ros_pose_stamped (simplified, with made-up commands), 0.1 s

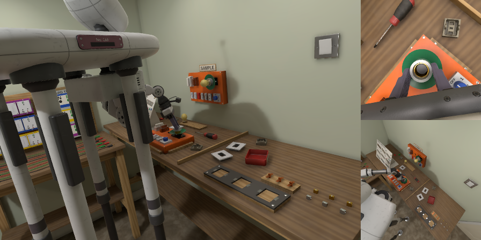R 581 26 106, 17 -30 -94, -86 -51 0, 44. Base. Camera -395 -673 465, 80 54 -26, 53 -84 -13
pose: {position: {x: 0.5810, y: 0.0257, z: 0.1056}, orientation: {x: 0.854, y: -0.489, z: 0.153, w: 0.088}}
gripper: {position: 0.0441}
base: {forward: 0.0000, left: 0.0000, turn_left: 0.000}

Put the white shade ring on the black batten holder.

pose: {position: {x: 0.5810, y: 0.0257, z: 0.1036}, orientation: {x: 0.854, y: -0.489, z: 0.152, w: 0.088}}
gripper: {position: 0.0392}
base: {forward: -0.0001, left: 0.0001, turn_left: 0.000}
